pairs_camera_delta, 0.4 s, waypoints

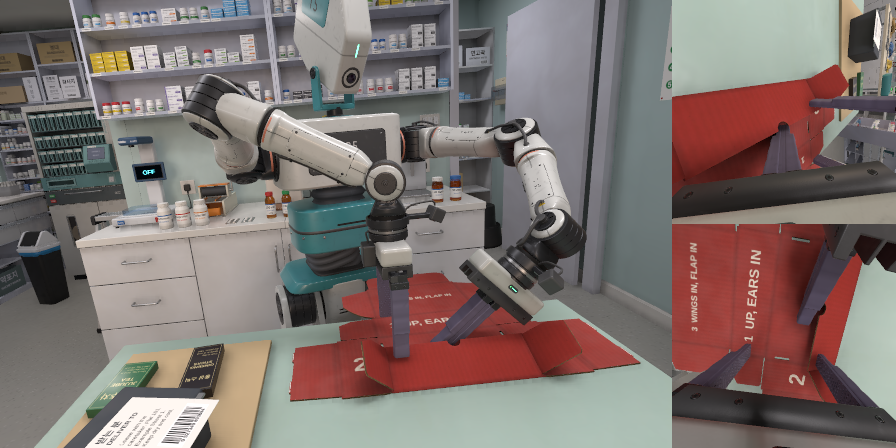R 99 181 644, 8 97 24, 5 24 -97, 120. L 176 205 626, -64 74 21, -77 -61 -21, 0. Base. Camera 1242, -9 -97 -24

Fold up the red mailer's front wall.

R: position x=-3 y=-38 z=-39 rotation rx=+1.7 ry=-0.4 rz=+0.0 grip=-1 | L: position x=+1 y=+11 z=+4 rotation rx=+0.4 ry=+0.2 rz=-0.9
